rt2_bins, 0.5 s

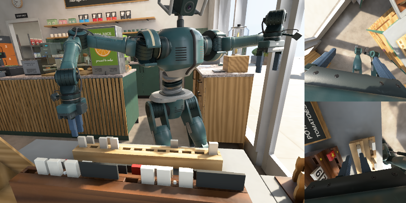R 199 -584 128, 0 -1 -100, -83 56 -1, 26. L 373 239 307, 0 0 -100, 0 -100 0, 110. Base. Camera 839 -545 414, -87 38 -30, 42 91 -5

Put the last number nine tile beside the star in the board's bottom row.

0 120 133 123 128 128 128 195 128 128 128 128 128 128 0 128 128 128
